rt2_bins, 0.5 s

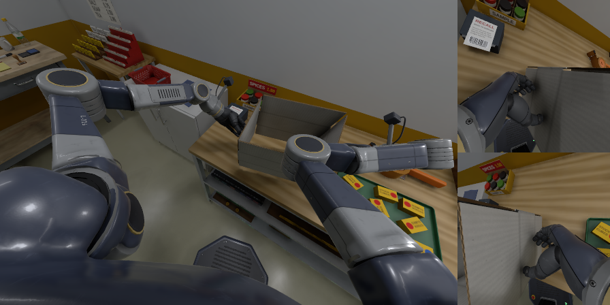R 502 -208 196, -21 84 -50, 81 -14 -58, 63, tips 13 9 124, 19 89 125, 4 85 125, -12 86 122, -28 88 110. L 532 84 195, -39 -78 -49, -81 4 58, 60, tips 10 -10 124, 20 -84 125, 4 -85 125, -13 -86 122, -27 -88 110. Base. Head 17 54. Camera 105 22 654, 56 17 -81, 30 -96 0

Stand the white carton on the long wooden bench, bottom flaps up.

0 127 128 101 145 188 121 95 128 128 128 128 128 128 128 128 128 128 128 128 128 128 128 128 128 101 122 189 137 93 128 128 128 128 128 128 128 128 128 128 128 128 128 128 128 128 128 128 128 128
